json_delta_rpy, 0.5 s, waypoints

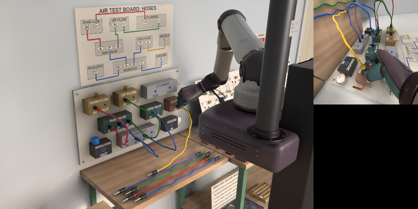R 623 -256 1050, 72 1 -70, 0 100 0, 1, tips 16 35 124, 16 58 125, 6 44 64, -10 40 57, -21 40 52. Base. Camera -405 790 1604, 71 -61 -35, -66 -76 0

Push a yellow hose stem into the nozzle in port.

{"arm": {"position": {"x": 20.1, "y": -1.3, "z": 1.7}, "rotation": {"roll": -0.2, "pitch": -0.5, "yaw": -0.2}, "grip": 0.00, "thumb": {"thumb_x": 4.2, "thumb_y": 34.8, "thumb_z": -18.3}, "index": {"index_x": 7.8, "index_y": -36.2, "index_z": -21.1}, "middle": {"middle_x": 0.0, "middle_y": 0.5, "middle_z": -1.3}, "ring": {"ring_x": -0.2, "ring_y": 2.2, "ring_z": -1.3}, "little": {"little_x": -0.1, "little_y": 1.2, "little_z": -1.1}}, "base": {"forward": -0.1, "left": 0.0, "turn_left": 0.0}}
